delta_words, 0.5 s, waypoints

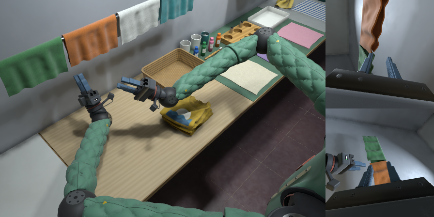R -146 709 833, -89 -45 -10, 46 -86 -23, 39. L -334 734 897, -41 -82 41, -58 58 58, 39. Base. Camera 1027, 1 71 70, 100 -2 0

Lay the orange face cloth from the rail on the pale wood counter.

R right 36 down 15 away 149 tipnear 3 cw 24 tipleft 3 L right 0 B500500500
